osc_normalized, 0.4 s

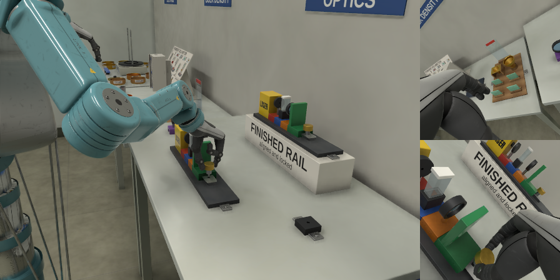R 404 -386 62, 0 0 -100, 95 -31 0, 12, tips 15 28 124, 15 65 125, 6 45 63. L 453 251 261, 0 0 -100, -100 0 0, 96, tips 15 12 123, 21 -106 124, 4 -106 125. Base. Camera -260 -945 466, 71 60 -36, 65 -76 1

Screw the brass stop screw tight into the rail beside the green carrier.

[0.000, 0.001, -0.057, 0.000, 0.000, 0.000, 1.00, 0.000, 0.000, 0.000, 0.000, 0.000, 0.000, 0.000, 0.000, 0.000, 0.000, 0.000, 0.000, 0.000, 0.000, 0.000, -1.00, 0.000, 0.000, 0.000, 0.000, 0.000, 0.000, 0.000, 0.000, 0.000, 0.000, 0.000, 0.000]
